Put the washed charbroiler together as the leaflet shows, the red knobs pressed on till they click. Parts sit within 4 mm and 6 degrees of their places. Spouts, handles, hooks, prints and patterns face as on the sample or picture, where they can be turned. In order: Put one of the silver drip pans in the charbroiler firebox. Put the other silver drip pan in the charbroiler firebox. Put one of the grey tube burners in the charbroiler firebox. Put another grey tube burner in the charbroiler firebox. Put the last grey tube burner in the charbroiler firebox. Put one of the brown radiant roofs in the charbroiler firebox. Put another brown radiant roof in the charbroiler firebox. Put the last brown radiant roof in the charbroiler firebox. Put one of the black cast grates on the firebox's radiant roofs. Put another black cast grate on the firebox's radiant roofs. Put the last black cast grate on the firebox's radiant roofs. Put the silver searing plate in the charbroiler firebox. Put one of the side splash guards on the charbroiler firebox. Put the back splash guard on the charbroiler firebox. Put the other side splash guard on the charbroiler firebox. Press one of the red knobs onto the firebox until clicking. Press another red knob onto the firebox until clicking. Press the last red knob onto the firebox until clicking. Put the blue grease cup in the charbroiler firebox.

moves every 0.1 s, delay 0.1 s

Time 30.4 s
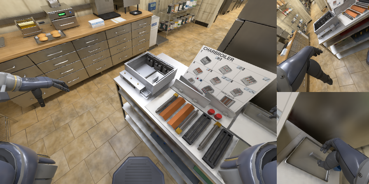C552 R699647318499600499577501564032t515523624i523571625m506570625r490540566l478539559e620596252 L401607322500600500436500423096t515512623i521394624m504394625r487393622l472396602e383600241 E500552

R498510500501500499500
R498513499
R499515499
R499515499
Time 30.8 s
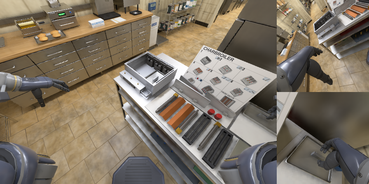C552 R699651318500600500577500564032t515523624i523571625m506570625r490540566l478539559e619599252 L401607322500600500436500423096t515512623i521394624m504394625r487393622l472396602e383600241 E500552

R500513499
R500509499
R499504499
R499501499
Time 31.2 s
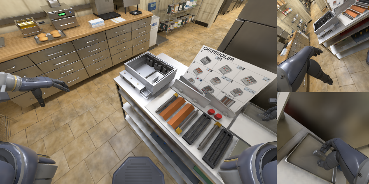C552 R699657318500600500577500564032t515523624i523571625m506570625r490540566l478539559e618600253 L401607322500600500436500423096t515512623i521394624m504394625r487393622l472396602e383600241 E500552

hold
hold
Rt500504500i500497500m500497500
Rt500505500i500496500m500496500
Rt500505500i500496500m500496500
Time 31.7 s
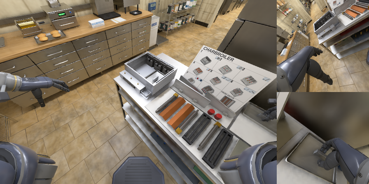C552 R699657318500600500577500564031t515524624i523570625m506570625r490540566l478539559e618600254 L401607322500600500436500423096t515512623i521394624m504394625r487393622l472396602e383600241 E500552

Rt500504500i500496500m500496500
Rt500504500i500496500m500496500
Rt500504500i500496500m500496500
Rt500504500i500496500m500496500
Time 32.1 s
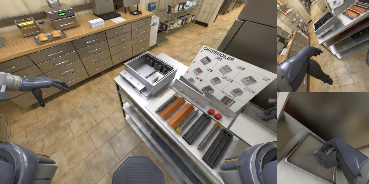C552 R699657318500600500577500564020t515530624i523565625m506564625r490540566l478539559e618600254 L401607322500600500436500423096t515512623i521394624m504394625r487393622l472396602e383600241 E500552

Rt500504500i500496500m500498500
Rt500504500i500495500m500501500
Rt500504500i501500500
Rt500504500i500501500
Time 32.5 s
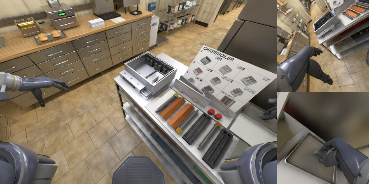C552 R699657318500600500577500564011t515535624i524560626m506562625r490540566l478539559e618600253 L401607322500600500436500423096t515512623i521394624m504394625r487393622l472396602e383600241 E500552

Rt500504499i499497499m500497499
Rt501512496i498492498m500493498r500500498l500500498
Rt502519492i498488496m500490496r500500497l501500497
Rt502520491i498488496m500491496
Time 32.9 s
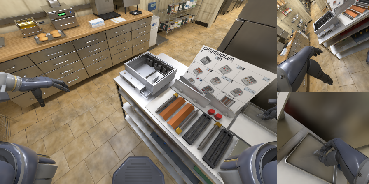C552 R699657318500600500577500564008t515538624i523560625m506561625r490540565l478539558e618600254 L401607322500600500436500423096t515512623i521394624m504394625r487393622l472396602e383600241 E500552

Rt502521491i498487495m499491496r500500497l501501498
Rt502520492i498487496r500500497l501501498
Rl500500498
Rr500500497l500500498
R499498499
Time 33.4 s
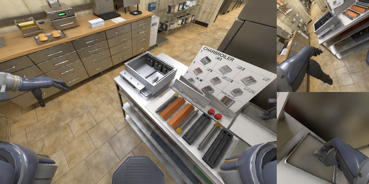C552 R699657318500600500577500564007t515538624i523559626m505560624r491540561l479540555e618600253 L401607322500600500436500423096t515512623i521394624m504394625r487393622l472396602e383600241 E500552

R499496499r500501497l500501498
R500491499
R500477499e505493494
R499463499500499500500r499501499l500501499e507489491
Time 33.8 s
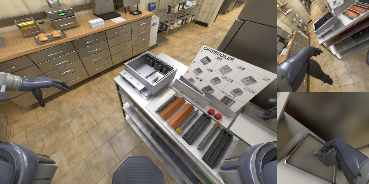C552 R699656318500600500577500564007t515538624i523559626m505560624r491541557l479541552e618600253 L401607322500600500436500423096t515512623i521394624m504394625r487393622l472396602e383600241 E500552

R497451498e508487490
R495446496500498500500e508486489
R490449493500494500500r500501499e506489486
R484459489500491500500e504495483
